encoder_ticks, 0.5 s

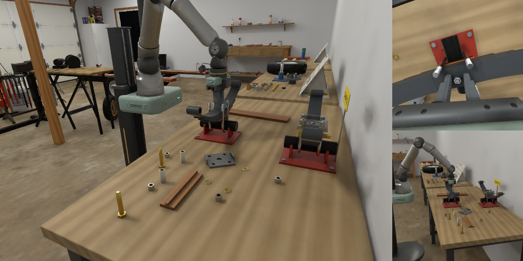R joints 42 30 27 110 -20 44 9, 491 -161 939, 0 0 -100, 21 98 0, 23. Torso joints 534. Base. Camera 825 -1080 1216, -40 84 -37, 91 42 -3
2521,2391,2360,3303,1825,2549,2149,23,534,0,0,2048

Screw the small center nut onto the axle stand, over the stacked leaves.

2642,2434,2519,3303,1704,2582,1555,23,534,0,0,2048
